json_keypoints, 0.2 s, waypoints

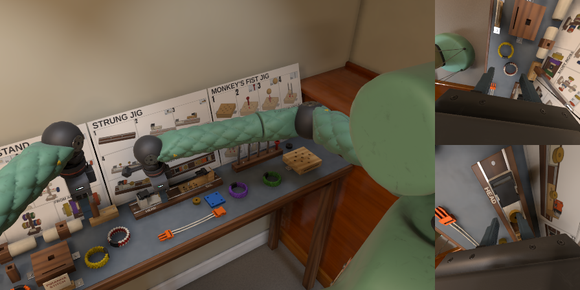R 808 -40 52, 8 -15 -98, 94 -32 13, 38. L 761 213 202, 0 0 -100, 98 -18 0, 54. Camera 25 376 871, 62 -52 -58, -65 -76 -2
{"right": {"points": [798.9, -21.9, 170.4, 781.2, -31.2, 48.6, 835.6, -49.7, 55.9]}, "left": {"points": [761.8, 213.3, 322.4, 797.8, 206.6, 202.2, 724.6, 219.7, 202.6]}}

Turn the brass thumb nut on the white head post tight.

{"right": {"points": [800.5, -23.1, 167.2, 782.1, -32.1, 45.4, 837.0, -50.9, 52.5]}, "left": {"points": [762.1, 213.2, 322.2, 798.1, 206.4, 202.1, 724.9, 219.6, 202.4]}}
